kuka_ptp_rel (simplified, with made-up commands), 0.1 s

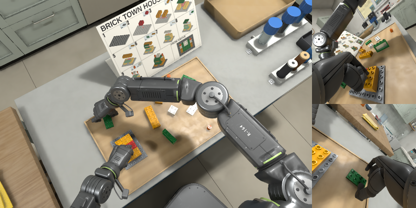R joints 87 18 -104 53 121 -46 -42, 654 -46 884, 0 0 -100, 43 90 0, 25, tips 13 13 91, 13 66 91, 5 37 63, -8 34 56, -18 33 50. L joints 91 38 -112 106 102 -15 -14, 479 -13 901, 2 -32 -95, -32 89 -31, 0, tips 17 -37 67, 14 -40 105, 5 -37 62, -8 -34 55, -19 -32 50. Torso joints 690. Base. Camera 323 29 1733, 25 -28 -93, -73 -68 1

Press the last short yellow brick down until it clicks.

R: PTP_REL {A1 -0.07, A2 -0.02, A3 0.04, A4 -0.12, A5 0.03, A6 -0.02, A7 -0.12}
L: PTP_REL {A1 -0.80, A2 -0.09, A3 -0.03, A4 -0.37, A5 -0.27, A6 0.34, A7 -0.41}
